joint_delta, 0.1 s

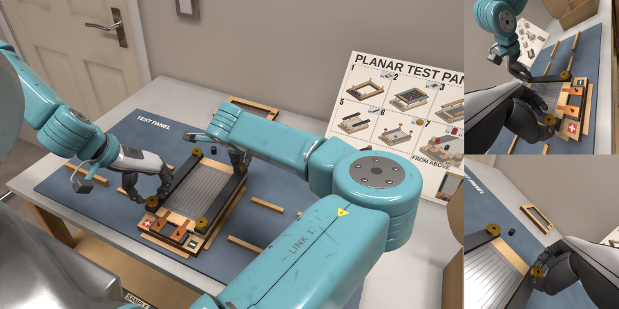R joints 103 25 -103 98 55 -68 79, 575 -68 69, 0 0 -100, 100 8 0, 17, tips 13 30 124, 24 62 126, 7 61 125. L joints 117 34 -114 138 51 -59 82, 388 55 86, 0 1 -100, -81 59 1, 31, tips 15 -24 124, 24 -70 125, 6 -70 126. Torso joints 267. Base. Camera 64 -313 614, 66 35 -67, 47 -88 0

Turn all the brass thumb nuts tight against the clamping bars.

R488420514445502330715485t504513497i499492498m500496499 L473402538498516281787499t500500500i500500500m500500500 B500500500
